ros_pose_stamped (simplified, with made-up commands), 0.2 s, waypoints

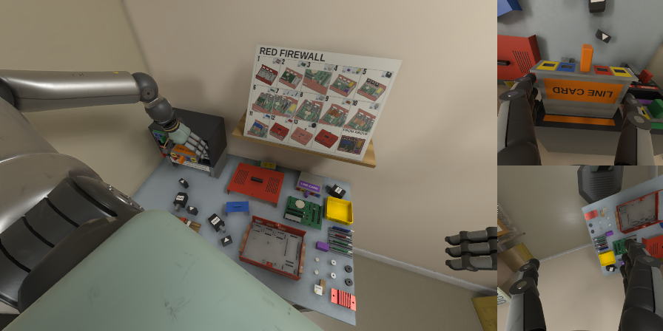R 384 -270 1329, 0 0 -100, 0 100 0, 126, tips 0 -75 145, 23 74 147, 0 74 147, -23 74 147. L 434 567 1111, 25 6 -97, -28 96 -1, 126, tips 0 76 145, 23 -74 147, 0 -74 146, -23 -74 146. Base. Camera 118 45 1652, 53 36 -76, 56 -83 0
right_pose: {position: {x: 0.3837, y: -0.2703, z: 1.3290}, orientation: {x: 0.000, y: -1.000, z: 0.001, w: 0.001}}
right_gripper: {position: 0.1261}
right_thumb: {thumb_x: 0.0000, thumb_y: -0.0753, thumb_z: 0.1451}
right_index: {index_x: 0.0230, index_y: 0.0736, index_z: 0.1467}
right_middle: {middle_x: 0.0000, middle_y: 0.0736, middle_z: 0.1467}
right_ring: {ring_x: -0.0230, ring_y: 0.0736, ring_z: 0.1467}
left_pose: {position: {x: 0.4344, y: 0.5670, z: 1.1105}, orientation: {x: -0.140, y: 0.981, z: 0.012, w: 0.131}}
left_gripper: {position: 0.1261}
left_thumb: {thumb_x: 0.0000, thumb_y: 0.0761, thumb_z: 0.1447}
left_index: {index_x: 0.0230, index_y: -0.0741, index_z: 0.1468}
left_middle: {middle_x: 0.0000, middle_y: -0.0744, middle_z: 0.1464}
left_ring: {ring_x: -0.0230, ring_y: -0.0738, ring_z: 0.1462}
base: {forward: 0.0000, left: 0.0000, turn_left: 0.000}

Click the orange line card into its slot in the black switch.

right_pose: {position: {x: 0.3837, y: -0.2702, z: 1.3291}, orientation: {x: 0.000, y: -1.000, z: 0.001, w: 0.001}}
left_pose: {position: {x: 0.4052, y: 0.5599, z: 1.1116}, orientation: {x: -0.141, y: 0.981, z: 0.012, w: 0.131}}
left_thumb: {thumb_x: 0.0000, thumb_y: 0.0766, thumb_z: 0.1444}
left_index: {index_x: 0.0230, index_y: -0.0732, index_z: 0.1469}
left_middle: {middle_x: 0.0000, middle_y: -0.0734, middle_z: 0.1465}
left_ring: {ring_x: -0.0230, ring_y: -0.0737, ring_z: 0.1463}
base: {forward: -0.0001, left: -0.0001, turn_left: 0.000}
